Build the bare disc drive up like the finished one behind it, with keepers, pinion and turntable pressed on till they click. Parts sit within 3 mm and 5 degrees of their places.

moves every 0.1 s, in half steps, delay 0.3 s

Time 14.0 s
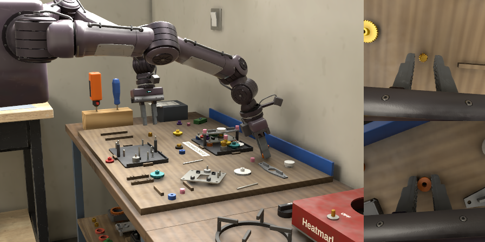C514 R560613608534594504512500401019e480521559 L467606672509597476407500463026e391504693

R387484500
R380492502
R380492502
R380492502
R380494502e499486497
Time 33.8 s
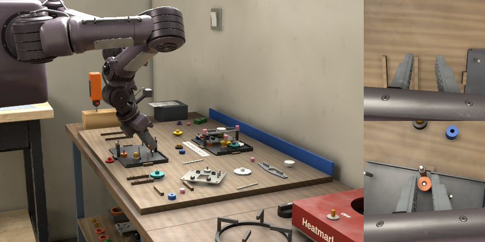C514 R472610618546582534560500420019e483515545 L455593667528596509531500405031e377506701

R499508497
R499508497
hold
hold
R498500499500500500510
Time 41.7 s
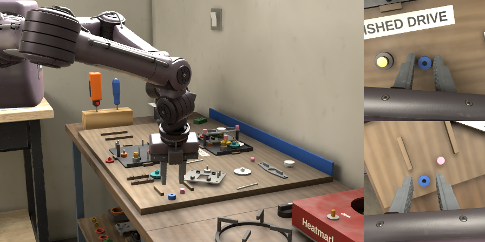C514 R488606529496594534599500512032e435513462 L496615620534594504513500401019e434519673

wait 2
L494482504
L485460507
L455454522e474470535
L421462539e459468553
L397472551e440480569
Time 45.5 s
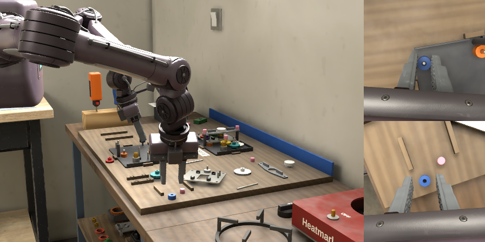C514 R488606529496594534599500512032e435514462 L463611639534594504513500401019e410516697

L497510501
L498508499
hold
hold
L497500501
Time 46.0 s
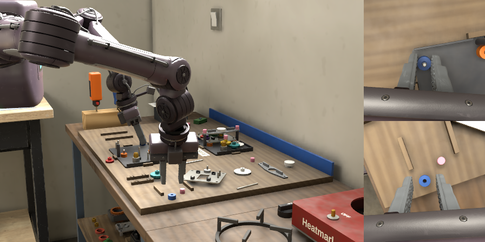C514 R488606529496594534599500512032e435514462 L463614639534594504513500401019e410517697

hold
R497506501 L497500501500500500510
R496520500 L497500501500500500507
R496530500500498500500
R498536499 L497498501
R498532499500500500468
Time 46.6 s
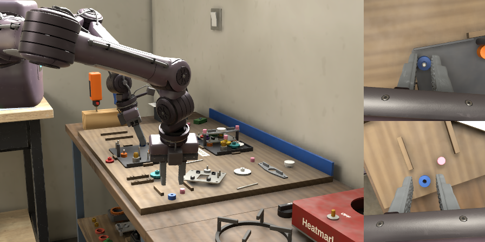C514 R488608529496594534599500512032e436514462 L463614639534594504513500401019e410517697

R497520501
R497510501
hold
hold
hold
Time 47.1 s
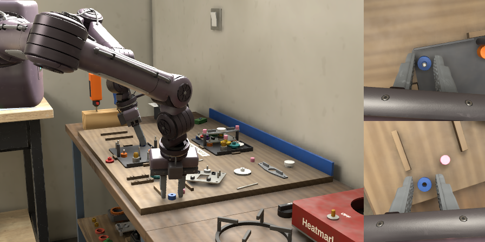C514 R488615529495594534599500513019e438516464 L463613639534594504513500401026e410517697

R495482502 L504480500
R492468510 L515462495500502500500
R481468538 L548458482500506500500
R466476568 L583462472500510500491
R457480591 L607464466500514500500
R452482604 L615462462501516498500e560480443
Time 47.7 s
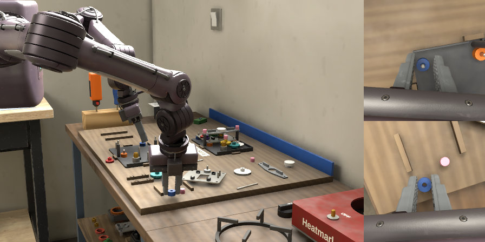C514 R487611531496594534599500512018e437515463 L466608638534594504512500401026e413514695

R447484606 L613460461501516498500e557480438
R447482606 L608460462500516500500e555486433
R447482606 L594466467498512499500e547492437
R447484606 L578470474499508497500
R447484606e555490581 L553480484501506498500
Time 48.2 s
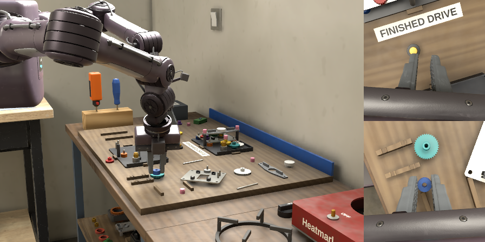C514 R476607554495594534599500512018e445514470 L494599628534594500499500400017e426510683

R447482606 L530488490
R449482607 L510494497
R449482607 L500496500
R449482607 L497498501
R449484607e522496611
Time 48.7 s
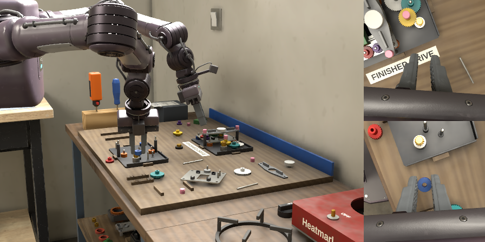C514 R462602584495594534599500513018e460511491 L513593621533594497491500400017e435508670

R448484604e512496616
R450486599e503498606
R458506583
R469526559
R484532532
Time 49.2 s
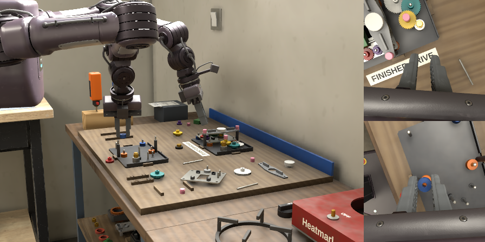C514 R447598617495594534599500512018e468510528 L514592622534594497491500400017e435508669

R495530509
R499522497
R499512497
R499506497
hold
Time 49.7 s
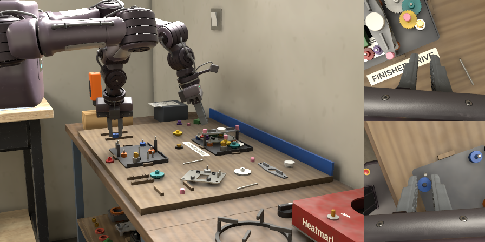C514 R442605628495594534599500512018e467515538 L513593622534594497492500400017e435508670

R498500499
hold
hold
hold
hold
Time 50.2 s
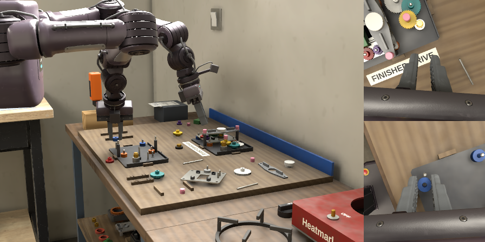C514 R442606628496594534599500513018e467516538 L513593622534594497491500400017e435508670

hold
R498500495 L497498497
hold
hold
R499498497 L499498497
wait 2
R497500503
R497500507
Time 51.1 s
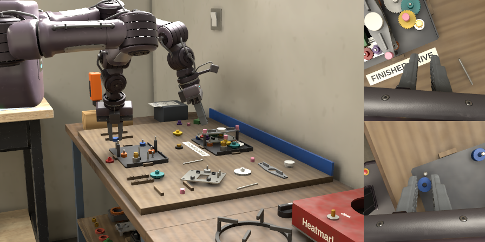C514 R442606628496594534599500512018e467516538 L513592621534594497491500400017e435508669

R497500507
R499500508
R497500507
R498500506
R499500504
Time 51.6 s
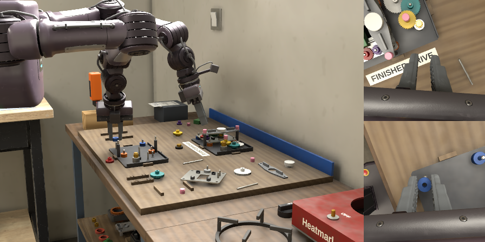C514 R442607630496594534599500512018e467517540 L513593621534594497491500400017e435508669

R499500502
R498504499
R498508499
R499510497
R499510497
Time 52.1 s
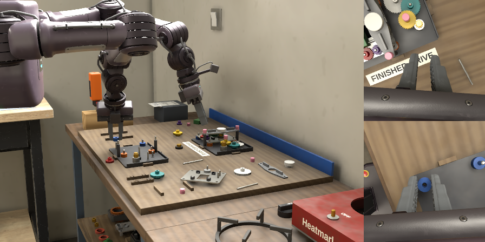C514 R442607631495594534599500512018e466517541 L513593621534594497491500400017e435508669

R499510497
R499510497
R499508497
R498508499
R498510499
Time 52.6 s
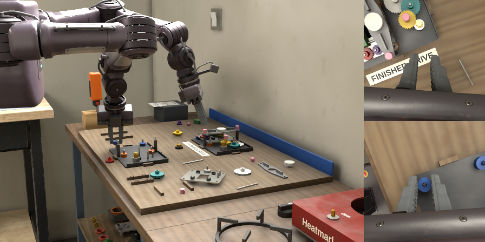C514 R442610631495594534599500513018e466519541 L513593621534594497492500400017e435508669

R499510497
R499508497
R498508499
hold
hold
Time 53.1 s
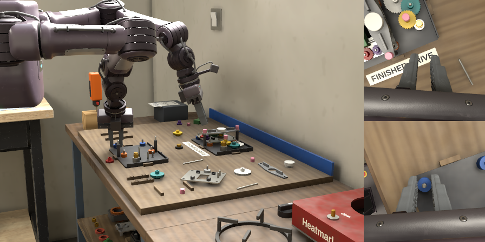C514 R442613631496594534599500512018e466520542 L513593621534594497491500400017e435508669

hold
R497500497500500500510
R497500497500500500508
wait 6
R498498499
hold
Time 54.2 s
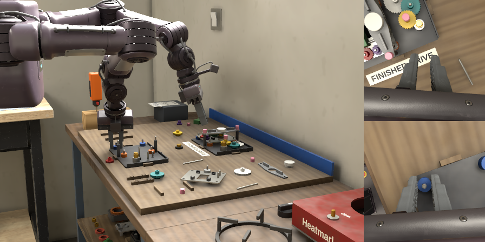C514 R442614631495594534599500512025e466521542 L513593621534594497491500400017e435508669

R501488498 L504492501
R501472496 L511478504
R516462487501508498500 L524460509500498500500
R540464468499520497500 L540440517500496500500
R563474447496534499506 L547434518500496500500
R583486433494550498500 L542440514500496500500
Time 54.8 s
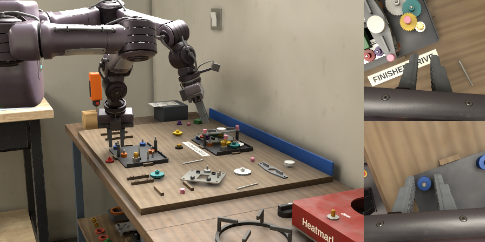C514 R442610631496594534599500512026e467518540 L516589622534594497492500400017e435506668

R590496427492560499500 L531456509
R590498427492564499500 L517470506501498498500
R584498431492564499500 L507484505
R579498433492566499500e499492474
R576498435493566502500
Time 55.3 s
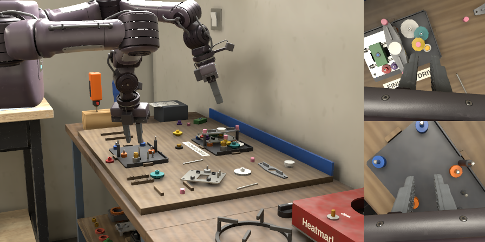C514 R463606614511596528595498469032e468515525 L527575626534594498495500400017e437501661

R577498433492566503500
R577498433492566503500
R577498431492566503500
R578498429494562504500e500490500
R581498428494558504500e499482502
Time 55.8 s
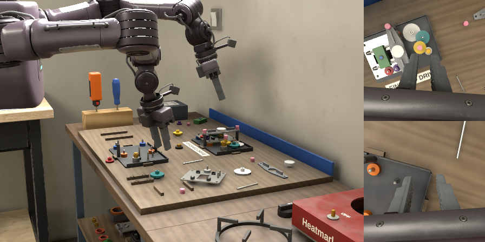C514 R486605595521597510557496418032e468515518 L527574627534594498495500400017e437501661

R574496434496550505500e499490502
R561498446499538504500e500500504
R545498461497524501500e500496506
R526498476498512499500e500492511
R513496488500506500500e500492511
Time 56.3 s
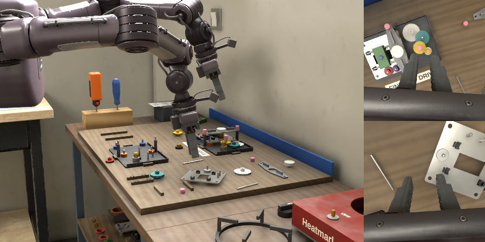C514 R507605576517598494507493400032e468512517 L527574627534594498495500400017e437501661

hold
R498498499
hold
hold
hold
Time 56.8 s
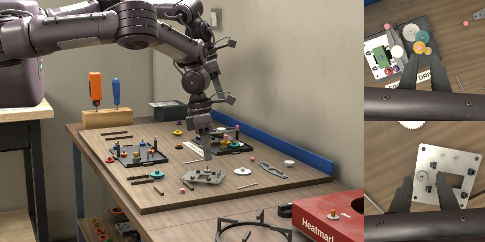C514 R513605572516598492497492400032e467510517 L527574627534594498495500400017e437501661

hold
R497498501 L495498502
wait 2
R496498500
hold
R498500499
